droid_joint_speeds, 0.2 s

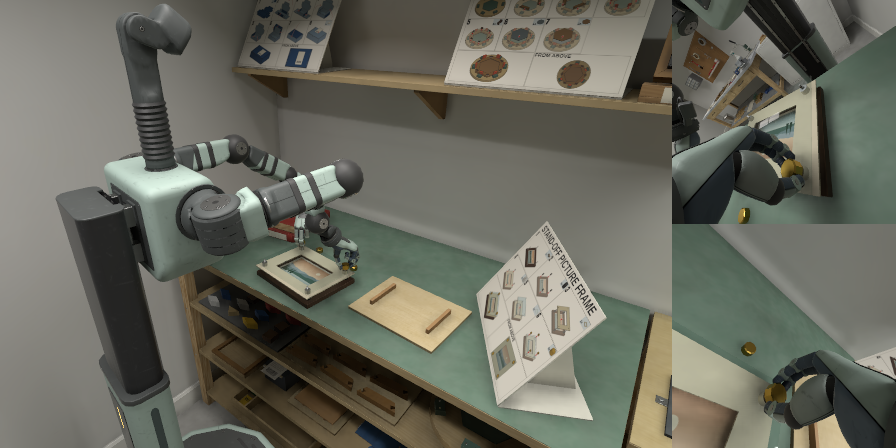R joints 100 14 56 100 67 31 17, 522 -106 929, 0 1 -100, 94 -34 0, 18, tips 11 23 104, 20 54 105, 6 54 104, -8 36 47. L joints 97 5 14 50 -33 -72 -109, 521 111 929, 1 0 -100, 75 66 1, 18, tips 13 -24 104, 20 -54 105, 5 -55 104, -9 -36 47. Torso joints 826. Base. Camera -276 -909 1617, 62 65 -43, 72 -69 -1

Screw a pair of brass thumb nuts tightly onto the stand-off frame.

[0.12, -1.07, -0.47, -0.96, 0.65, -1.37, 2.07, 0.96, 0.007, -0.001, -0.004, 0.000, 0.000, 0.000, 0.000, 0.000, 0.000, 0.000, 0.000, 0.000, -0.61, -0.52, -0.04, -1.39, -0.13, -1.53, -1.20, 0.96, 0.000, 0.000, 0.000, 0.000, 0.000, 0.000, 0.000, 0.000, 0.000, 0.000, 0.000, 0.000, -0.001, 0.000, 0.000, 0.00]
